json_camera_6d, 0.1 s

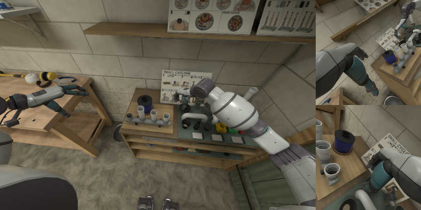R 161 -11 768, -2 66 75, -44 -68 59, 62, tips 21 17 154, 30 99 155, 6 99 154. L -435 -6 561, 24 34 91, -54 83 -17, 119, tips 21 14 152, 30 -130 154, 6 -130 154. Base. Camera 754, 0 -66 -75
{"right": {"position": [0.161, -0.011, 0.768], "rotation": [-0.897, 0.319, -0.306, -0.442, -0.679, 0.587], "gripper": 0.062, "thumb": [0.021, 0.017, 0.154], "index": [0.030, 0.099, 0.155], "middle": [0.006, 0.099, 0.154]}, "left": {"position": [-0.435, -0.006, 0.561], "rotation": [0.809, 0.446, -0.383, -0.536, 0.827, -0.169], "gripper": 0.119, "thumb": [0.021, 0.014, 0.152], "index": [0.030, -0.130, 0.154], "middle": [0.006, -0.130, 0.154]}, "base": [0.000, 0.000, 0.000]}

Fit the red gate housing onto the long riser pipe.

{"right": {"position": [0.218, 0.004, 0.761], "rotation": [-0.891, 0.330, -0.310, -0.453, -0.671, 0.587], "gripper": 0.063, "thumb": [0.021, 0.017, 0.153], "index": [0.030, 0.099, 0.155], "middle": [0.005, 0.100, 0.154]}, "left": {"position": [-0.435, -0.006, 0.561], "rotation": [0.809, 0.447, -0.383, -0.537, 0.826, -0.171], "gripper": 0.119, "thumb": [0.021, 0.014, 0.152], "index": [0.030, -0.130, 0.154], "middle": [0.006, -0.130, 0.154]}, "base": [0.000, 0.000, 0.000]}
